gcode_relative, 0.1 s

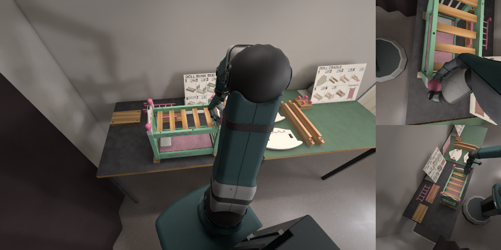R 384 -238 338, -51 -33 -80, 66 44 -60, 23, tips 15 29 124, 21 68 124, 4 65 125. Base. Camera 9 138 895, 57 -29 -77, -45 -89 0

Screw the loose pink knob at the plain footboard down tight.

G91 G1 X0.3 Y-0.6 Z-0.1 A0.1 B0.0 C-12.6 S7.7
M100 (thumb) -0.2 1.5 -0.9
M100 (index) -0.7 -1.0 -0.5
